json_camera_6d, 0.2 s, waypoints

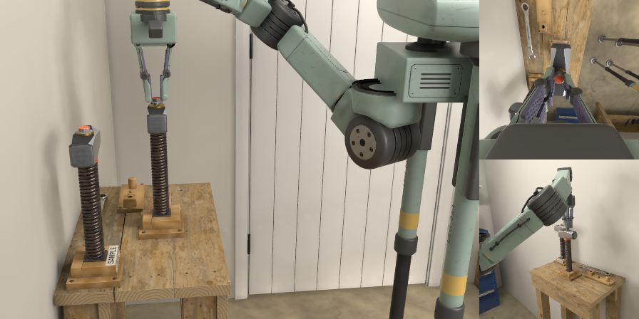R -161 -132 1112, -1 94 33, 98 -5 18, 16. Base. Camera 536, 0 -94 -33
{"arm": {"position": [-0.161, -0.132, 1.112], "rotation": [-0.185, -0.328, 0.927, 0.983, -0.054, 0.177], "gripper": 0.016}, "base": [0.000, 0.000, 0.000]}

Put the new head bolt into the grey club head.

{"arm": {"position": [-0.161, -0.131, 1.112], "rotation": [0.290, -0.317, 0.903, 0.957, 0.104, -0.270], "gripper": 0.000}, "base": [0.000, 0.000, 0.000]}
